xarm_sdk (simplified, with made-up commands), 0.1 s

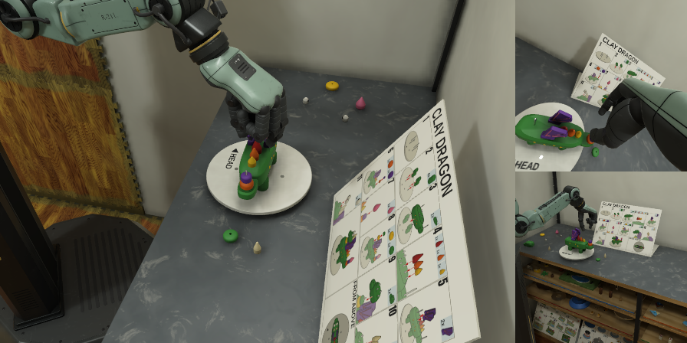R 465 -385 190, 1 1 -100, 67 -75 0, 20, tips 20 29 149, 20 83 150, 8 52 89, -13 49 80. Base. Camera 251 -992 715, 24 68 -69, 94 -34 -1
arm.set_servo_cartesian([465.4, -385.3, 190.0, -179.9, -1.0, 41.8])
arm.set_gripper_position(148)
arm.move_thumb(19.5, 28.8, 148.9)
arm.move_index(20.2, 83.3, 150.3)
arm.move_middle(8.1, 52.5, 89.2)
arm.move_ring(-13.4, 48.6, 79.5)
base.move(0.0, 0.0, 0.0)

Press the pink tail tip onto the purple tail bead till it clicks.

arm.set_servo_cartesian([508.2, -358.5, 202.7, -179.8, -3.6, 41.8])
arm.set_gripper_position(146)
arm.move_thumb(19.8, 28.6, 148.9)
arm.move_index(20.0, 83.6, 150.2)
arm.move_middle(7.6, 52.1, 89.4)
arm.move_ring(-13.4, 48.6, 79.6)
